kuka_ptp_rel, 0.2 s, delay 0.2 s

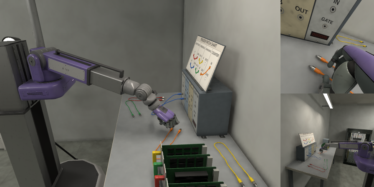R joints 26 78 170 10 -41 1, 746 -284 32, 8 16 -98, 88 -48 0, 7, tips 17 29 104, 18 66 105, 6 36 87, -8 31 79, -18 32 70. Torso joints 704. Base. Camera 628 -1193 589, -2 93 -37, 100 0 -5

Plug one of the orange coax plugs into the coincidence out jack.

PTP_REL {A1 -0.35, A2 -1.19, A3 4.5, A4 -0.11, A5 1.23, A6 0.24}
